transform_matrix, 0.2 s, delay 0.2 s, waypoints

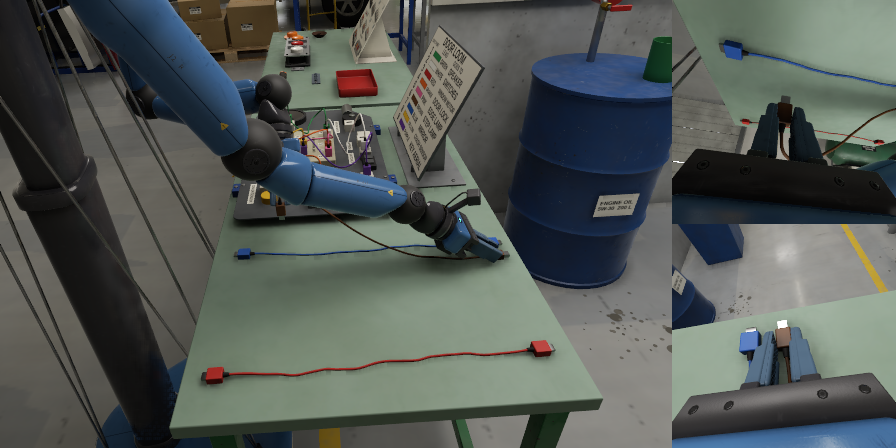R 703 -203 19, 81 -13 -57, -16 -99 0, 18. L 295 -49 123, -9 -57 -82, 99 -16 0, 18. Base. Camera 246 -902 634, 16 81 -56, 98 -22 -4
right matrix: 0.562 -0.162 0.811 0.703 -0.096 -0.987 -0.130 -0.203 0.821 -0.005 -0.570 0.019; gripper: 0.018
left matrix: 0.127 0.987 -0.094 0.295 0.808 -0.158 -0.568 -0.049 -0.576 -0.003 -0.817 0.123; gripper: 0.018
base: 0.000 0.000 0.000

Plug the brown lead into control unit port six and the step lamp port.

right matrix: 0.563 -0.161 0.811 0.689 -0.096 -0.987 -0.130 -0.200 0.821 -0.004 -0.571 0.032; gripper: 0.000
left matrix: 0.124 0.988 -0.095 0.297 0.808 -0.156 -0.568 -0.049 -0.576 -0.006 -0.817 0.122; gripper: 0.000
